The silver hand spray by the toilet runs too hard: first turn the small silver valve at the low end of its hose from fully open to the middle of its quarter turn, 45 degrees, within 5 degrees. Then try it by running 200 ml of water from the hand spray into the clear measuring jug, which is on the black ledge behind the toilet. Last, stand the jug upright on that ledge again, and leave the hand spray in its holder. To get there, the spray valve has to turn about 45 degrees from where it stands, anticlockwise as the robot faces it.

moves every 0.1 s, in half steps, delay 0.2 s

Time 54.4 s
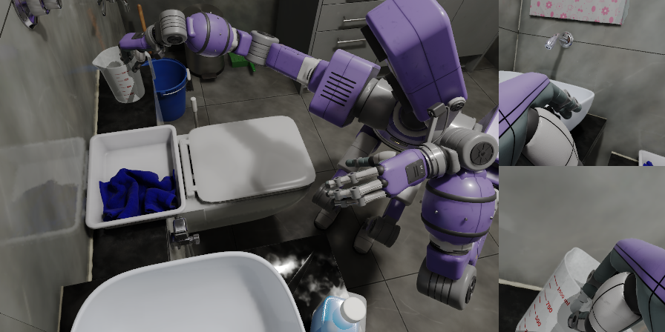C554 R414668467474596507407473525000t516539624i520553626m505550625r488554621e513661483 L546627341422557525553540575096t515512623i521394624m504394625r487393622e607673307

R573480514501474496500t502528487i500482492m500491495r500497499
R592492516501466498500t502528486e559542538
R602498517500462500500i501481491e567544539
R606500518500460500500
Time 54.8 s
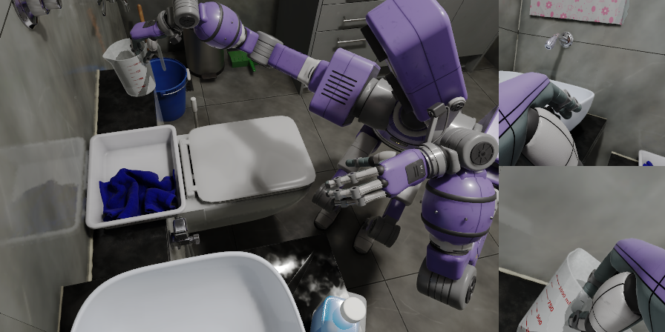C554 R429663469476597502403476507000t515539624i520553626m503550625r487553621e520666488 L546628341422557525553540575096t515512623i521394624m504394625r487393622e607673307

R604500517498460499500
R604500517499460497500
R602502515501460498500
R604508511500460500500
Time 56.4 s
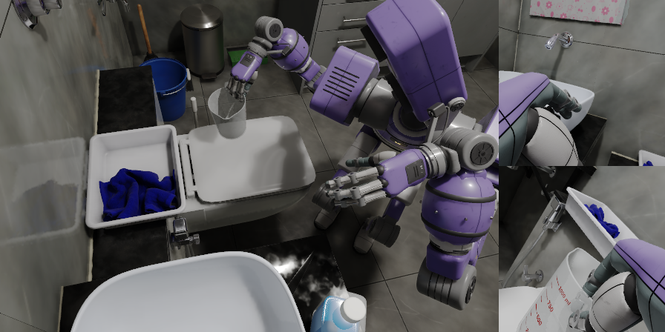C554 R505696455488598483448479417000t515540624i519553625m502550625r487553621e573701487 L546627342422557525553540575096t515512623i521394624m504394625r487393622e607673307

R566572452501470496500
R564572452501470498500
R554566459501474498500t500527487m502491494e557510466
R540556469501480498500e549494485
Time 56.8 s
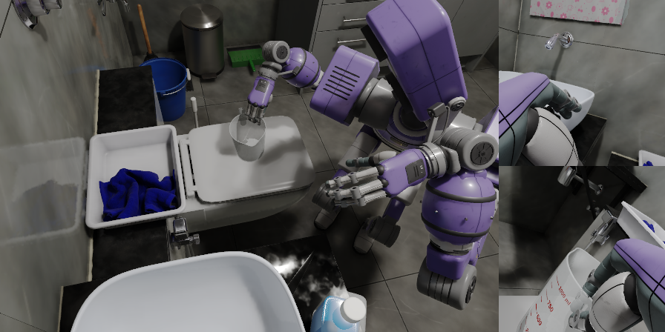C554 R517709445492598483465481408000t515540624i519553625m502550625r487553621e588705479 L546627341422557525553540575096t515512623i521394624m504394625r487393622e607673307

R526546479500488500500e540486494
R513536485498494499500e531484502
R508532490e523480508
R504530493e520478511
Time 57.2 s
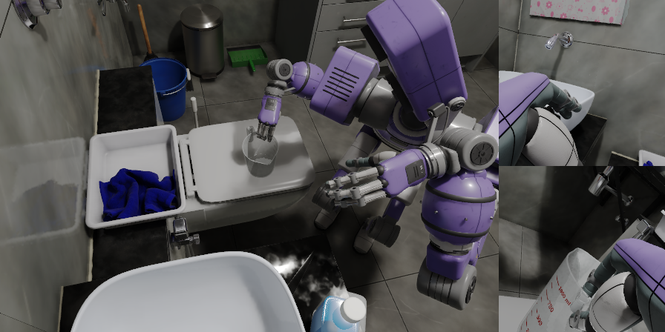C554 R523720440495598482474481405000t515540624i519553625m502550624r487553621e596703477 L546627341422557525553540575096t515512623i521394624m504394625r487393622e607673307

R503528492e517476512
R503526492e515476513
R502522494e511480512
R501516496e508486509
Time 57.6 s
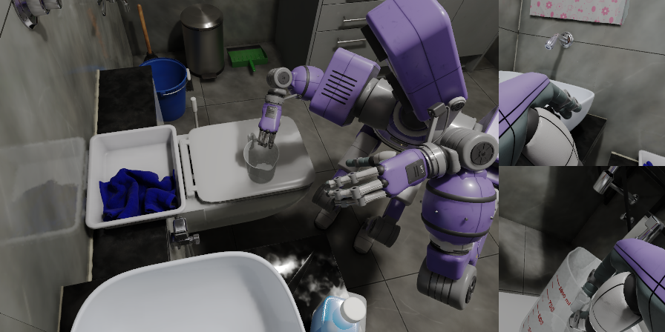C554 R524726438495598482475481405000t515539624i519553625m502549624r487552621e600698479 L546627342422557525553540575096t515512623i521394624m504394625r487393622e607673307

Re502490507
hold
Rt499527487m503491495r500499500
hold
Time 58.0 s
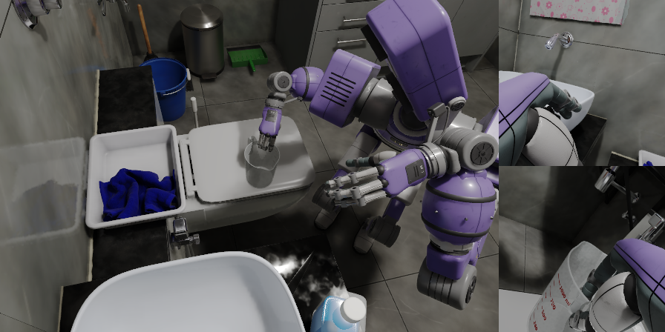C554 R524728438495598481474481405000t515539624i519553625m502549624r487552621e601696481 L546627341422557525553540575096t515512623i521394624m504394625r487393622e607673307

R500502500t499525489i500482492r500499500
Rt499511496i500492497m500496498r500499500
Rt500499500i499500500m499500500r500500499
Ri498502500m499501500r500501500
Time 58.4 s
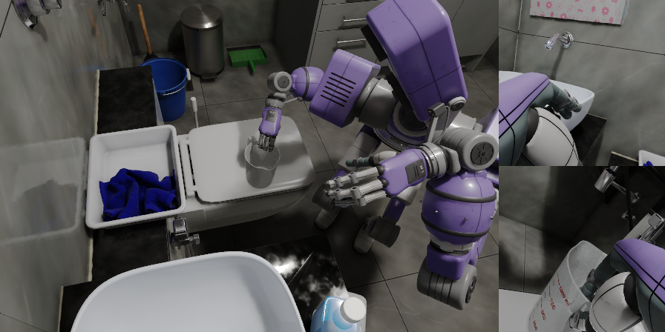C554 R524728438495598481474481405000t515538624i521553625m503549624r487552621e601696481 L546627341422557525553540575096t515512623i521394624m504394625r487393622e607673307

Rt500499500i499502500m499502500r500502500
Rt500499500i500502500m499502500r500503500
Rt500497500i500504500m499504500r500504500
Rt500490500i501510500m500511500r500511501
Rt500490500i501511500m501514501r500509500
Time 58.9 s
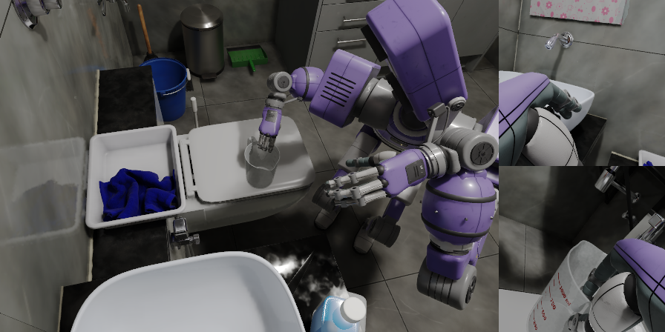C554 R524728438495598482474481405003t515536624i519556625m502552625r487554621e601696481 L546627341422557525553540575096t515512623i521394624m504394625r487393622e607673307

Rt500493500m501510500r500506500
Ri501503500m502506500r501505500
hold
hold
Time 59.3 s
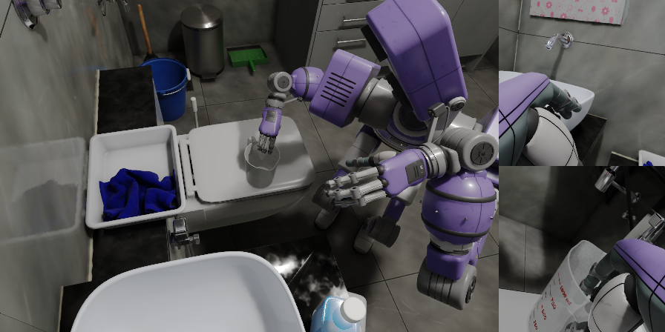C554 R524728438495598482474481405024t515527624i520567625m502565625r487564621e601696481 L546627341422557525553540575096t515512623i521394624m504394625r487393622e607673307

R500494500t500495500i501505500m500506501r500507500
R499484502t500490500i500510500m500510501r500510500e499482516
R498468506i500509500e498462533
R497454508e493460534
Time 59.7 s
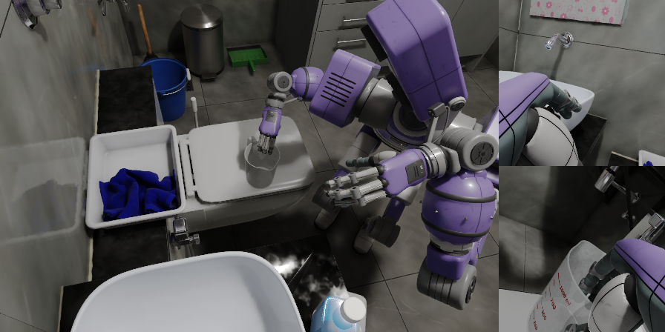C554 R524727438495598482474481405033t515523624i521571625m504571625r488572622e601695482 L546627341422557525553540575096t515512623i521394624m504394625r487393622e607673307

R491448503
R480450496501502503500
R459464478501504503500
R437478456499506504500
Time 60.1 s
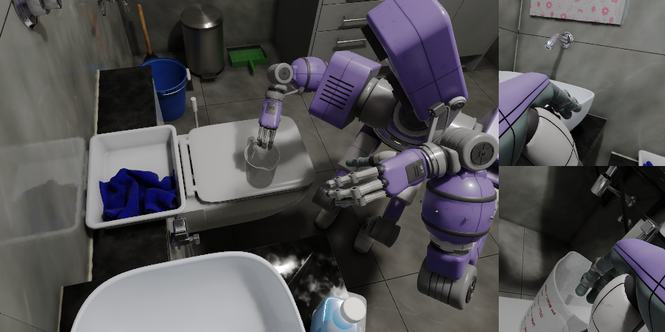C554 R523718439495598482474481405044t515517624i521576625m504576626r488577622e597688489 L546627341422557525553540575096t515512623i521394624m504394625r487393622e607673307

R432486446496506505500
R442488447494506504500
R454490449494506504500
R456492450494506504500
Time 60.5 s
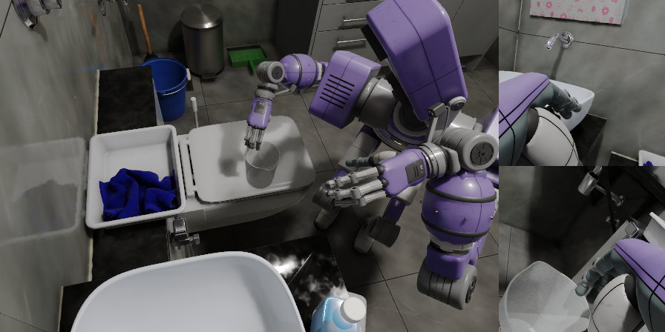C554 R509713429492598481471479407045t515517624i521576625m504576626r488577622e581691493 L546627341422557525553540575096t515512623i521394624m504394625r487393622e607673307

R459492446494506504500
R463492439494506506500e441524487
R464494436494504506500e441524482
R465496434496504505500e435520481
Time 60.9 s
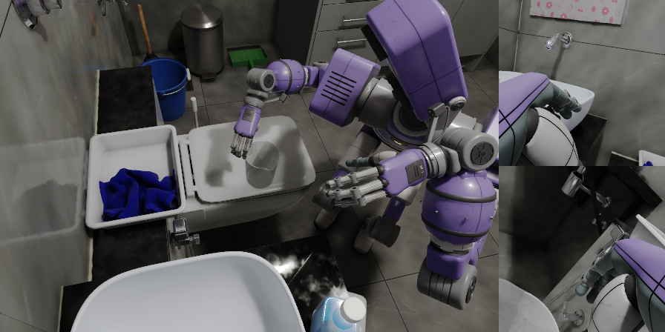C554 R500711417488597477467475409045t515517624i521576625m504576626r488577622e567695491 L546627342422557525553540575096t515512623i521394624m504394625r487393622e607673307

R468498432499506504500
R475498430499506504500
R479498430501506504500
R481498430501506504500
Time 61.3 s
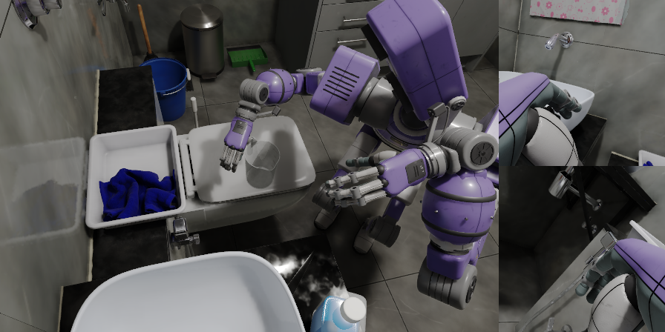C554 R494711404485596476465472410045t515517624i521576625m504576626r488577622e553698487 L546627341422557525553540575096t515512623i521394624m504394625r487393622e607673307

R483492417503506503500
R485486398507508504500e390504438
R490480398508512507500e385498426
R496478404510516509500e390488417
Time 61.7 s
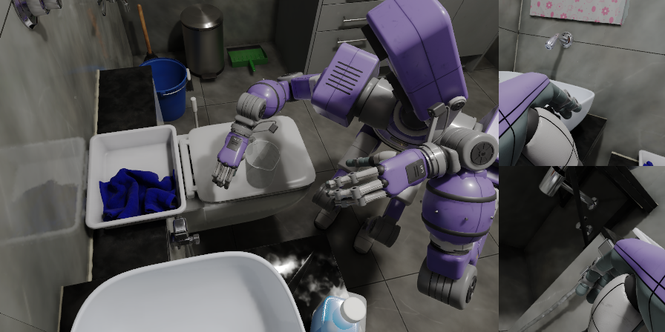C554 R490710387481596479462473411045t515517624i521576625m504576626r488577622e534700478 L546627341422557525553540575096t515512623i521394624m504394625r487393622e607673307

R497478419510518509500
R496478429511522510500
R492480436513526513500
R487478437514528515500
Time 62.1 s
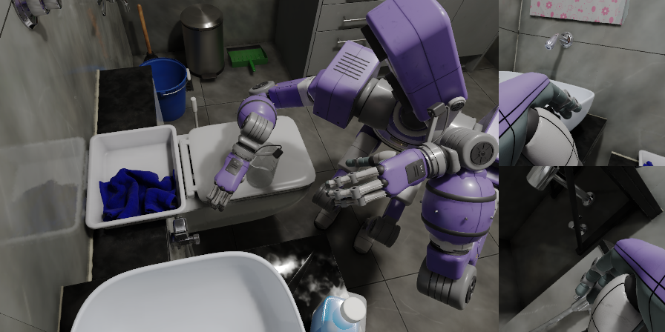C554 R488705368473596489453477415045t515517624i521576625m504577626r488577622e513696459 L546627341422557525553540575096t515512623i521394624m504394625r487393622e607673307

R485478436514528515500
R484478440514526515500
R487480451513520513500
R491486470508512507500
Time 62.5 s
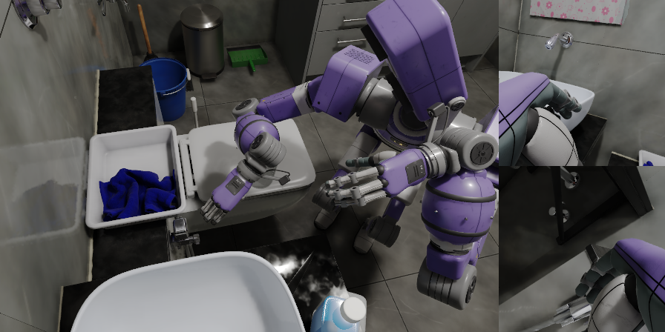C554 R485701356463593506438480424045t515517624i521576625m504577626r488577622e505697433 L546627342422557525553540575096t515512623i521394624m504394625r487393622e607673307

R495492484505506504500
R499498496501502503500
R500498500
hold
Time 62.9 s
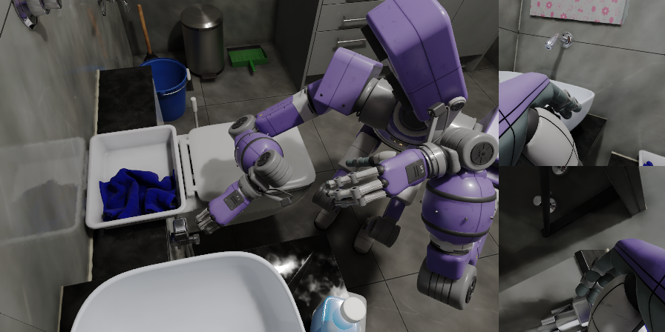C554 R483698351459590515433481429045t515517624i521576625m504577626r488577622e504697424 L546627341422557525553540575096t515512623i521394624m504394625r487393622e607673307

hold
R494500500
R484500497
R469500492500504500500
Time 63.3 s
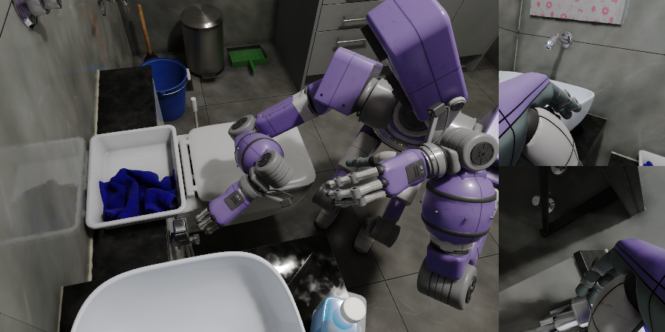C554 R482698351459590514433481429045t515517624i521576625m504577626r488577622e504696424 L546627341422557525553540575096t515512623i521394624m504394625r487393622e607673307

R454500485500510500500
R446500480500516500500
R444500477500520500500
R446502478500524500500
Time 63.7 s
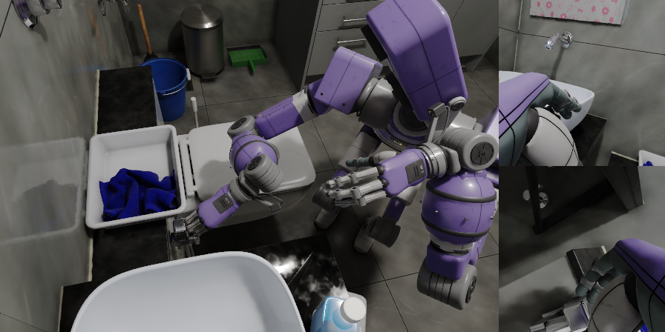C554 R474698348460590517428481433045t515517624i521576625m504577626r488577622e503695421 L546627341422557525553540575096t515512623i521394624m504394625r487393622e607673307

R451504482499524502500
R464508488499522502500
R478514497499520502500
R490518505500518500500
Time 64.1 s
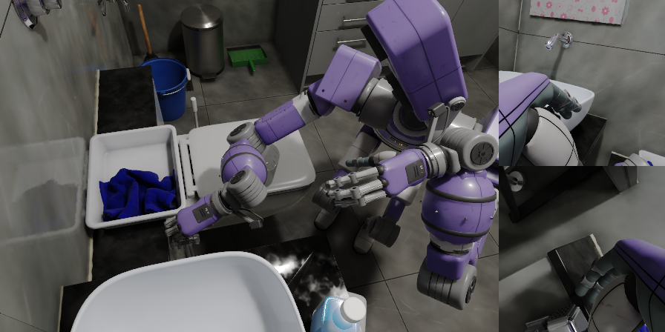C554 R464699344464590524418481447045t515517624i521576625m504577626r488577622e503694413 L546627341422557525553540575096t515512623i521394624m504394625r487393622e607673307

R497520509500518500500
R499520508500514500500
R499518508499508502500
R500516506500504500500
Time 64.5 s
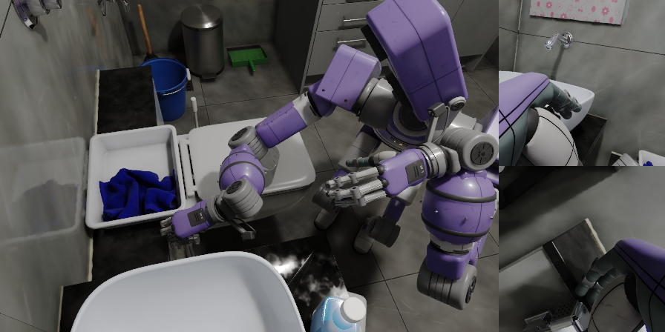C554 R463703346467590529411481458045t515517624i521577625m504577626r488577622e505695411 L546627341422557525553540575096t515512623i521394624m504394625r487393622e607673307

R500514506
R501512504
R498510506
R499508504
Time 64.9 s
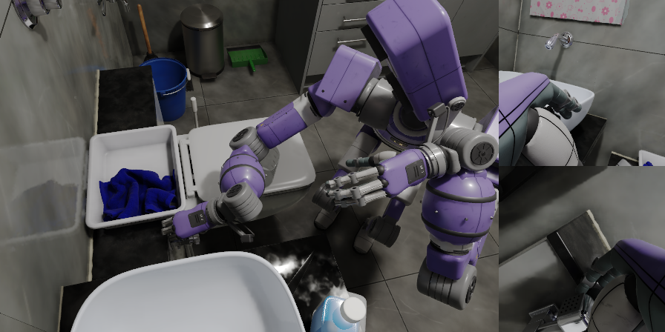C554 R463706347468590529411481459045t515517624i521577625m504576626r488577622e505696412 L546627341422557525553540575096t515512623i521394624m504394625r487393622e607673307

R499508504
hold
Rm501502500
Rt500502500i500499500m501499500r500499500
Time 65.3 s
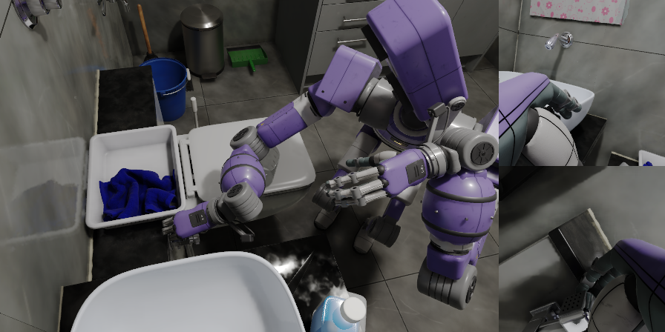C554 R463706348467590529411480459044t515517624i521577625m504576625r488577622e506697413 L547627341422557525553540575096t515512623i521394624m504394625r487393622e607673307

Rt500505500i500495500m500495500r500495500
Rm500496500
Rt500504500i500495500m500495500r500495500
Rt500504500i500495500m500495500r500495500
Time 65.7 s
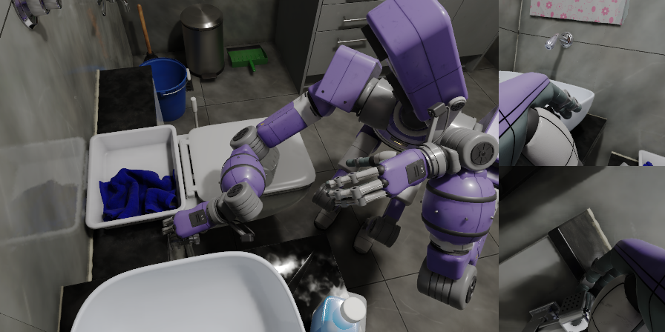C554 R463706348467590529411480459037t515521624i521573625m504573625r488573622e506697413 L547627341422557525553540575096t515512623i521394624m504394625r487393622e607673307

Ri500495500m500495500r500495500
Rt500501500i500499500m501500500r500495500
Rt502517496i500491498m500497499r500498499
Rt503532489i500483495m500493497r500496499
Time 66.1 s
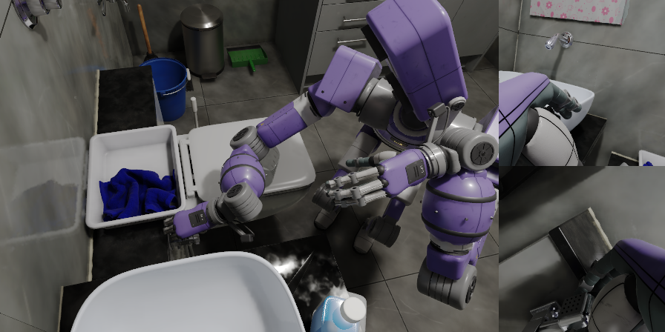C554 R462707348467590529411481459034t515521624i521570626m504570625r488569622e506697413 L547627341422557525553540575096t515512623i521394624m504394625r487393622e607673307

R500504500t504540484i499478492m500490496r500494498
Rt504538485m500489496r500494499
Rt504538485i499476492m501488496
hold
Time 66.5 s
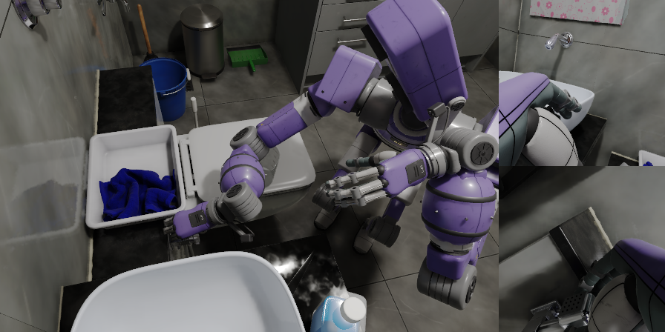C554 R463707348468590529411481459030t515524624i520569625m504569625r487569621e506697413 L547627342422557525553540575096t515512623i521394624m504394625r487393622e607673307

hold
R503500499501496503500t503539484 Lt500499500i500501500m500501500r500501500
R505494497503490503500 Lt500494501i500506501m500507500r500507500
R508486496507480504500 Lt500489501i500511501m500512500r500512500
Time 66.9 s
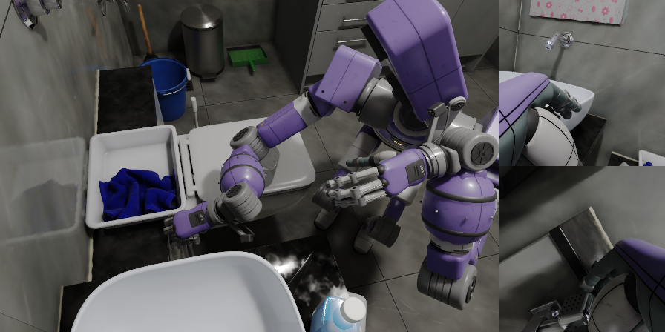C554 R463707348467590529411481458030t516524624i520569625m504569625r487568622e506697413 L546627341422557525553540575096t515512623i521395624m504394625r487393622e607673307

R510476495510470508500 Lt500485501i500514501m500512500r500512500
R515470494512466508500e482482523 Lt500487500i500512500m500512500r500512500
R515468494510466508500 Lt500488500i500511500m500512500r500512500
R513468494509468505500 Lt500490500i500505500m500504500r500507500
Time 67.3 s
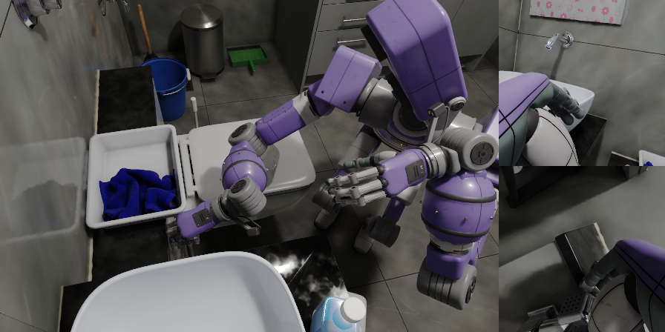C554 R465702347456586528424481438030t515524624i520569625m504569625r487568622e503695417 L546627341422557525553540575070t515495624i521411625m504409625r488409622e607673307

R511468493507474504500r501494498 Lt500497500i500501500m500501500r500501500
R510468495505484504500 Lt500497500i500501500m500501500r500502500
R511472497501492503500 Lt501485498i500509499m500506499
R522480503499494502500 Lt500501500i500502500m500502500r500502500
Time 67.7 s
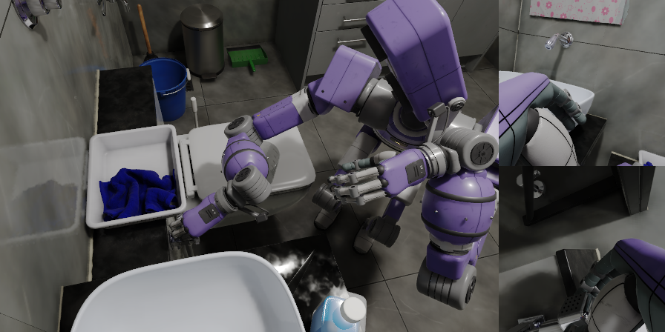C554 R467696346450583525435483426030t515524624i520569625m504569625r488568621e501691419 L546627341422557525553540575061t515489624i521414626m504413625r488414622e607673307

R535490509500490500500 Lm500502500r500501500
R544496514501488498500
R545500517499488496500
R549500525495490490500 Lt500501500
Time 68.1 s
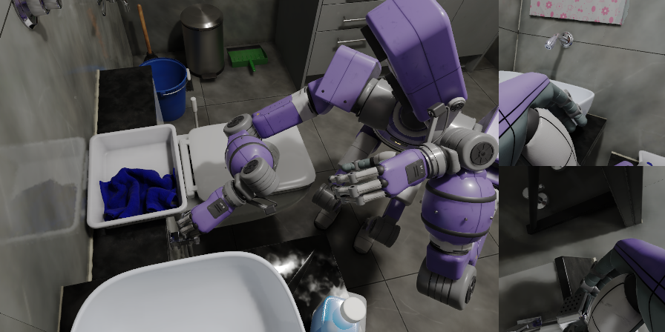C554 R474694348448583520441483421030t516524624i520569625m504568625r488568621e501692421 L546627341422557525553540575058t515489624i521417626m504417625r488416622e607673307

R549502535493490483500
R550504546493490477500t501539483r500496499e502504551
R550504552492488472500
R541504556491484476500 L494504504500502500500e505504497
